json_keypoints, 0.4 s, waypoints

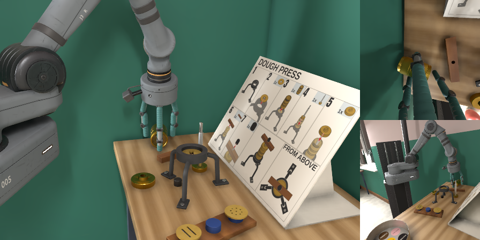R 301 474 27, -6 24 -97, 96 -26 -12, 78. Base. Camera 525 -483 438, -16 93 -34, 98 17 1
{"arm": {"points": [307.3, 445.9, 143.1, 253.7, 487.0, 32.5, 347.3, 461.3, 20.8]}, "base": [0.0, 0.0, 0.000]}

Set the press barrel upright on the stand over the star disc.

{"arm": {"points": [307.4, 445.8, 143.9, 266.8, 483.5, 31.7, 334.4, 464.8, 23.2]}}
